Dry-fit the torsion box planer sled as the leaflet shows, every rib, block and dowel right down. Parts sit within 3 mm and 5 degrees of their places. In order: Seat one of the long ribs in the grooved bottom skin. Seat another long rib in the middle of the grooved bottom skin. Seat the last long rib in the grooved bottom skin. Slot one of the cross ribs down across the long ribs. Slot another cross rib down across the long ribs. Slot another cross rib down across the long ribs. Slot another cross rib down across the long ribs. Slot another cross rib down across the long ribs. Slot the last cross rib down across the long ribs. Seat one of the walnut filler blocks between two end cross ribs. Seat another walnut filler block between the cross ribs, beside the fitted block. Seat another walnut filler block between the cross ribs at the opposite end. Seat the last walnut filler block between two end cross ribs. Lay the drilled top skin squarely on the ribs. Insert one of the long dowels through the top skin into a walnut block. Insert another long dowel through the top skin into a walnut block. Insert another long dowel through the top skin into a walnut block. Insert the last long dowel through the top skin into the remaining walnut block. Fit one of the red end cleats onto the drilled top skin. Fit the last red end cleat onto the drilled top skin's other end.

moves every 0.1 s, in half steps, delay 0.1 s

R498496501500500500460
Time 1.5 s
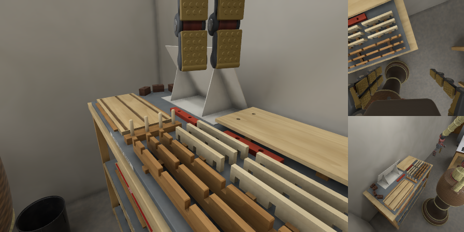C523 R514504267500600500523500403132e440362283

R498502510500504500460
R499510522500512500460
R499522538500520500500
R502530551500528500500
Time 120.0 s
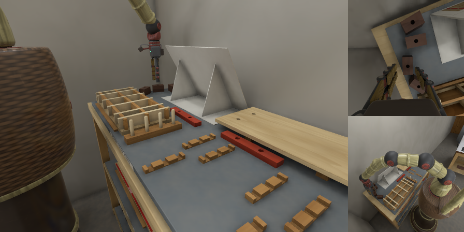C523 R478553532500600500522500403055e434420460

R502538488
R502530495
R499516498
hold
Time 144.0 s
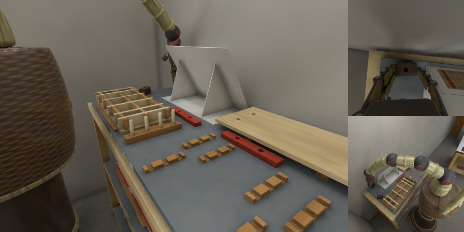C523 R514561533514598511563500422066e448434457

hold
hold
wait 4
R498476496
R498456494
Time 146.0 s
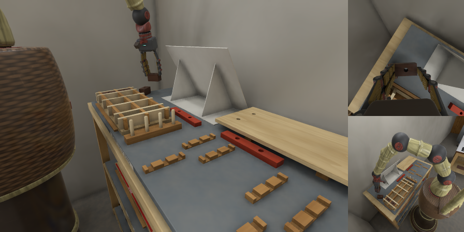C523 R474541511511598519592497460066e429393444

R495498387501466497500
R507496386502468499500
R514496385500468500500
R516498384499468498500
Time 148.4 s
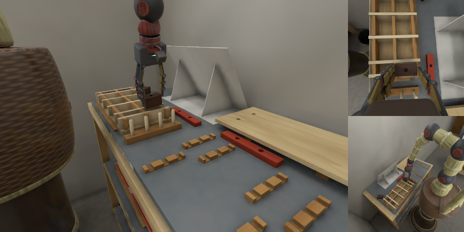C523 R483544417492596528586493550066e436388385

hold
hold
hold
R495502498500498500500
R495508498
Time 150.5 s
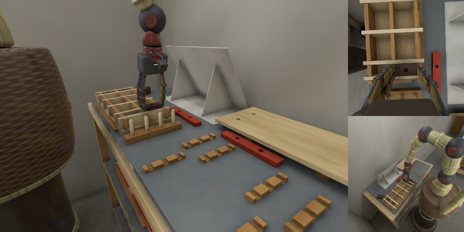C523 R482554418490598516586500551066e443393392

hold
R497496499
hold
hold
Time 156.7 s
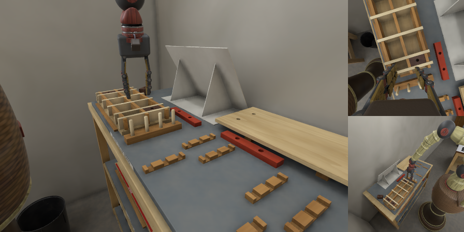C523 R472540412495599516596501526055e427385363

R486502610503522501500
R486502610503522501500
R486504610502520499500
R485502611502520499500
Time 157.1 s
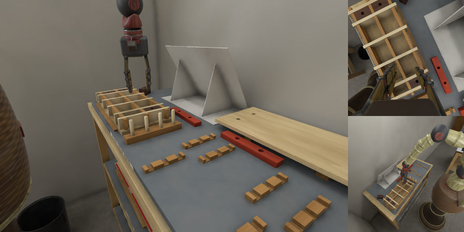C523 R469541436498599517599500511055e426389376

R484502609503522501500
R486502608504522500500
R488502608504520498500
R488502610502520499500
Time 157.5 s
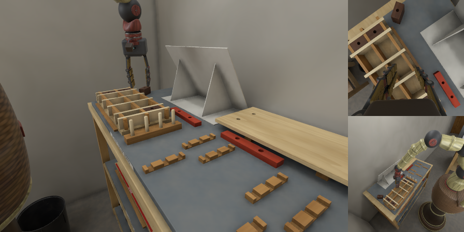C523 R466542459501599517600500496055e424395389

R486502608503522501500
R486502608503522501500
R486502608502520499500
R486502608502520499500
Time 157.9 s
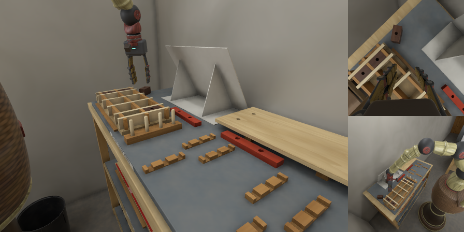C523 R463544483503599516598500480055e421404402

R486502608502522499500
R487504606502522499500
R487512597504518498500
R490522583504516500500
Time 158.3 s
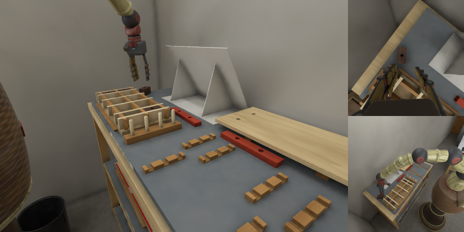C523 R460545506506599515594500465055e418417414

R495528548503510501500
R498530516502504499500
R501518497
hold
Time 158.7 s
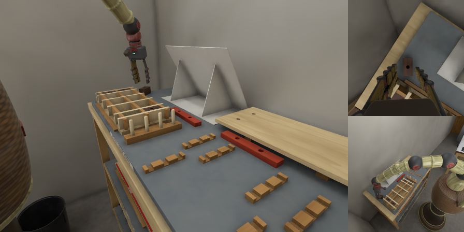C523 R459552516507599515591500460055e417429421

R500494496
hold
hold
hold
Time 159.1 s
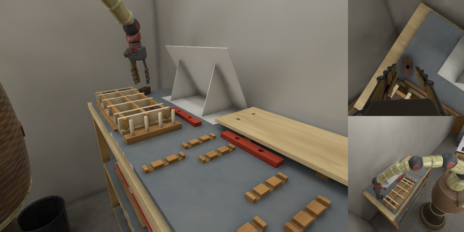C523 R459552516507599516592500460055e417430421

R502496495
hold
hold
hold
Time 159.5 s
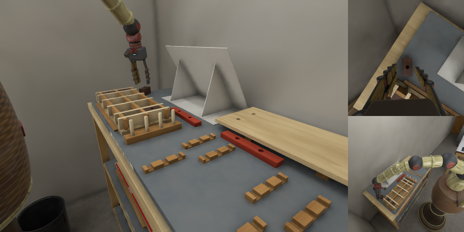C523 R460552516507598516592500460055e417430421

R500496496
hold
R503504497
R507518497
R507532497500502500500
R506534498
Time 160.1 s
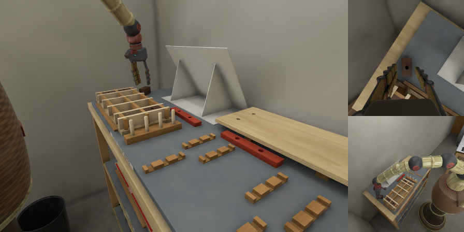C523 R460554515507599516592500460055e418432421

R501526497
hold
hold
R498492496
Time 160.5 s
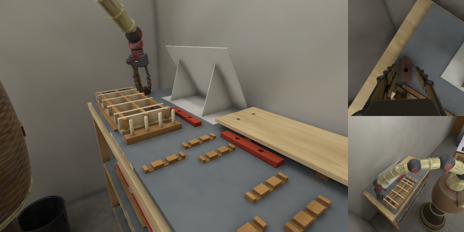C523 R461561516507599515591500459055e419437422

R498496496500500500460
R500498496500500500460
R501496497500500500460
hold
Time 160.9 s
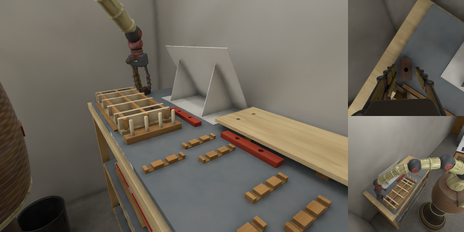C523 R461561516507599515591500459055e419437422

hold
R498496496502500499460
R498496496502500499460
R498496496500500500462
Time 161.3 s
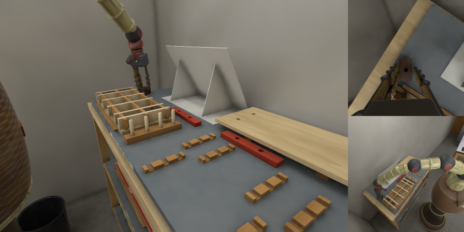C523 R461561516508598516591500459038e419437422

R500496496
hold
hold
hold
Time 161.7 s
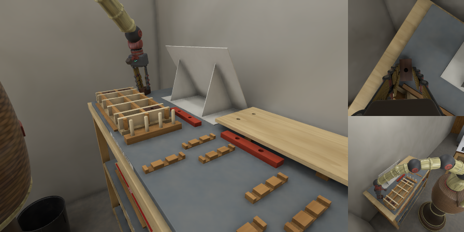C523 R461561516508599515591499459036e419437422

hold
hold
R498476496
R500456496
R500428489
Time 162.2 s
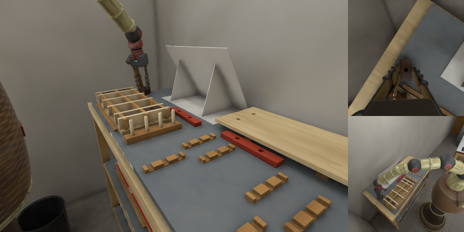C523 R461560515507599515591499459036e418436422

R499416472500504500500
R501420443501510502500
R504438413501514502500
R506468393502516504500
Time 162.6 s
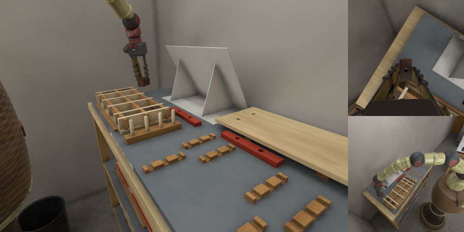C523 R461545510508598516590500456036e418420417

R506484387503518503500
R504498383502518504500
R505496385501518502500
R505496385501518502500
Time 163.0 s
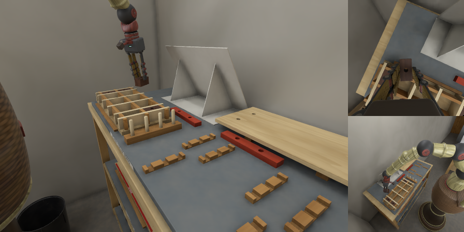C523 R462541488509598518584503445036e418404405

R504496383503520501500
R504496383503520501500
R505496385501518502500
R505496385501518502500
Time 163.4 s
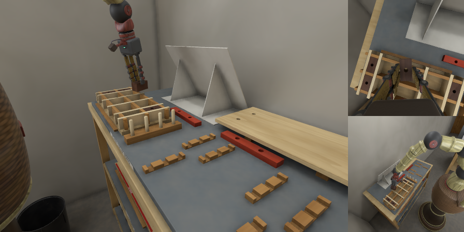C523 R463541464511597520575505434036e419393392

R505498385503518501500
R505498385503518501500
R505496385503518501500
R507496384502520499500
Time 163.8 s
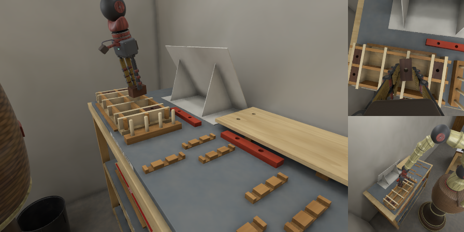C523 R464541440512597521566508425036e419386380

R507496384502520499500
R505498389502518499500
R504500398502516499500
R503510427500510500500
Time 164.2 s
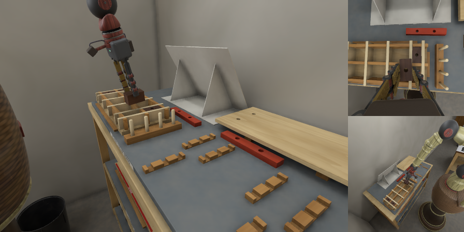C523 R465541417515596521555510417036e418383366

R502518460500506500500
R503516486
hold
R499496498
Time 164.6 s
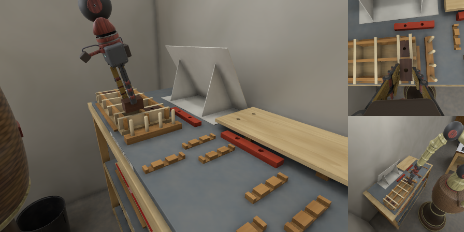C523 R465544407516596521551510414036e417385360

hold
hold
hold
R493504499499500503500
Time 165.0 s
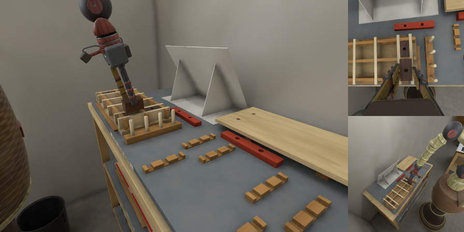C523 R465544407517596521551510414036e417385360

R489512500
R492512501
R497508497
hold
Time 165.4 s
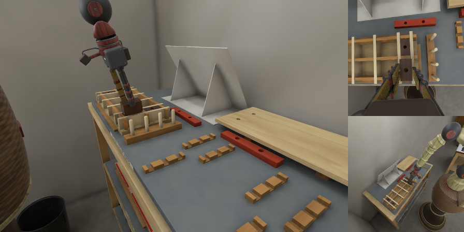C523 R464546407515597520550510414036e417386362

R498498494
R499498494
R499500494
R499502498494498501500
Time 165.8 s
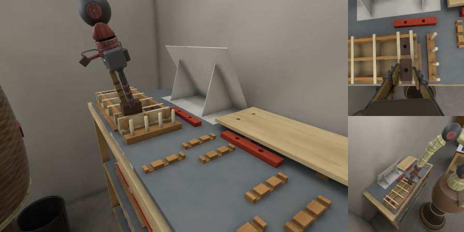C523 R464547407515597520550510414036e417387361

R498502501489500500500
R501508506487500501500e547484565
R499514507488500503500e521508543
R497514503487500501500e512520532
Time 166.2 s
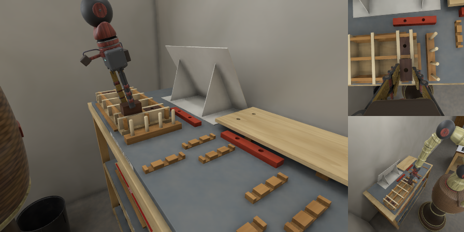C523 R464548408515598515551505414036e424384370

R497512503491500499500e510518528
R497516499
R499514498
R499512498
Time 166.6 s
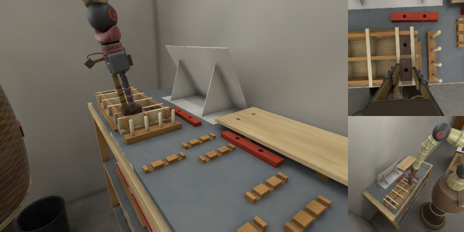C523 R464552408515599507550499414036e425387375

R499506498
hold
hold
hold
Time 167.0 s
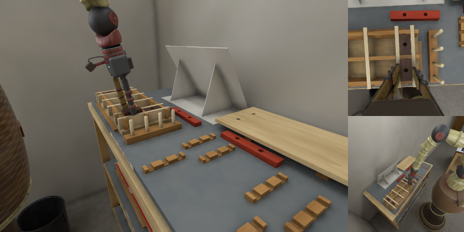C523 R464554408515599508550499414036e426389375

hold
R497498497502498499510
hold
R499498498501500502500
hold
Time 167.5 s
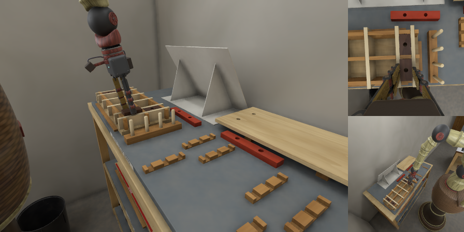C523 R464554408515599508551499414036e425389375

hold
hold
hold
hold
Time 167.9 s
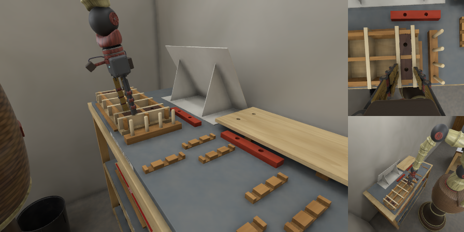C523 R464554409514599508551500414046e427388376

R498498496
hold
hold
R499476498
R504454494500502500500
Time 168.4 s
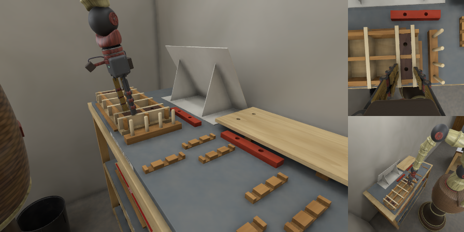C523 R464554409514599508551500414046e427388376

R526442480500512500500
R551450461502522504460
R575470446502530506460
R587490439502536506460
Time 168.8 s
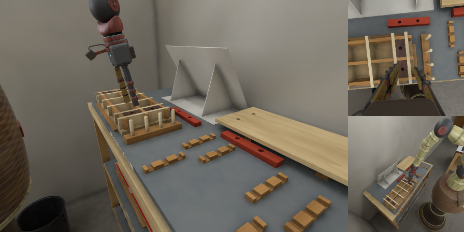C523 R469544405514599508544501410046e427380371

R590498435502538506500
R588498436504540505500
R586496437503538503460
R586496437503538503463
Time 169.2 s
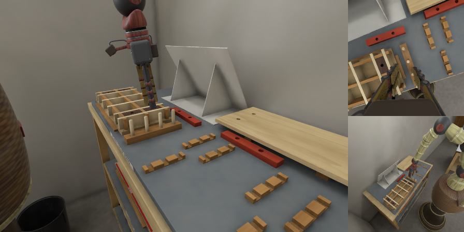C523 R487544392511599507518505402037e438382363

R586496437503538503500
R588498436503538503500
R586498437503538503500
R587498439504538500500
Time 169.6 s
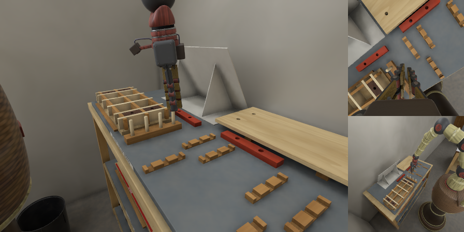C523 R506543379510599508491509401003e448385354

R585498439504538500500
R585496439504540500500
R584496438504540500500
R585496439506538499500
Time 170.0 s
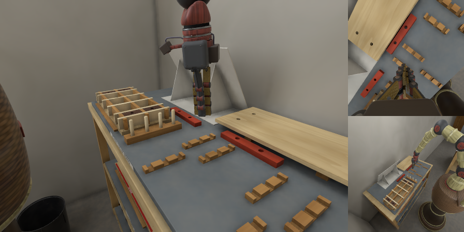C523 R524544366510599509463512408000e457390345

R585496439506538499500
R585496439506538499500
R585496439506538498500
R585498439506538498500
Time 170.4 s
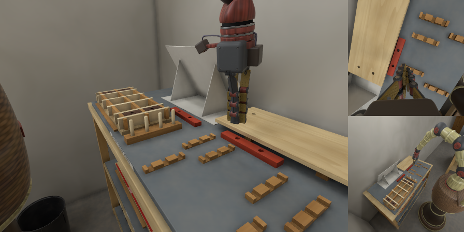C523 R543544353511599511439515422000e465397337

R583504440506538498500
R579514442505536496500
R562538456505528496500
R538558471503518497500
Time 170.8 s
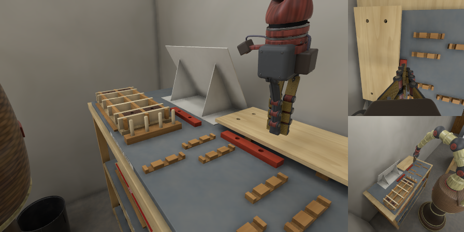C523 R561545340515598511420519443000e473406330

R516558487
R503542497498504496500
R496520502
hold
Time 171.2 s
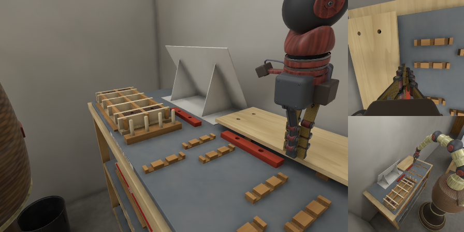C523 R567557336516598511416520450000e478417328

R496496500
hold
hold
hold
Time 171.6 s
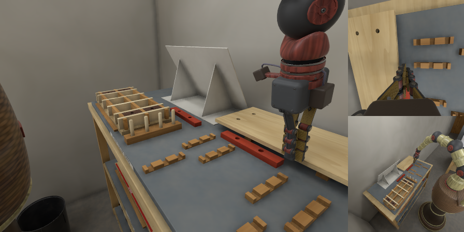C523 R567558336517598511416520450000e478418328

R496496502
R495496504
hold
hold
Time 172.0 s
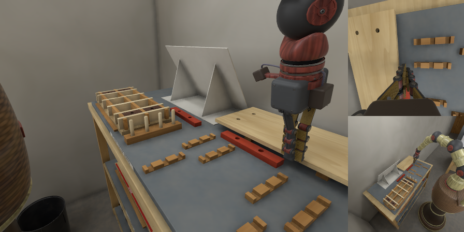C523 R567558337517598511416520450000e478418328

R496494500
hold
R497502499
R498520496
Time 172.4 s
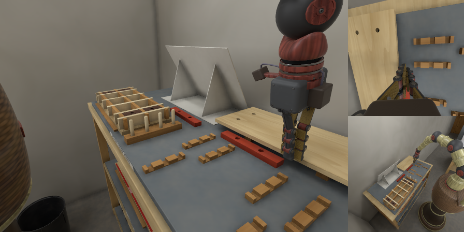C523 R566558337517598511416520450000e478418328

R499534498
R500538500
R502528506
R498516510
